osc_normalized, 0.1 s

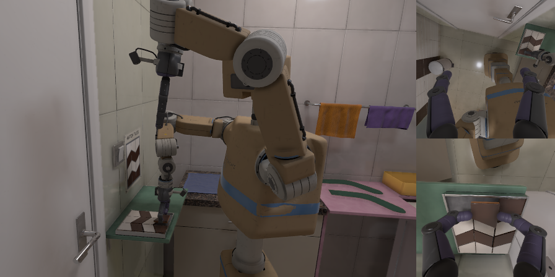R 323 -163 37, 5 -1 -100, 25 97 1, 42, tips 0 -31 130, 0 27 131. L 333 197 513, 15 0 -99, 0 -100 0, 126, tips 0 75 146, 0 -74 147. Base. Camera 329 816 604, -18 -96 -22, -98 17 4

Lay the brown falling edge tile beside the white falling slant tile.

[0.000, -0.006, -0.001, 0.000, 0.000, 0.000, 0.58, 0.000, 0.000, 0.000, 0.000, 0.000, 0.000, 0.000, 0.000, 0.000, 0.000, 0.000, 0.000, -1.00, 0.000, 0.000, 0.000, 0.000, 0.000, 0.000, 0.000, 0.000, 0.000]
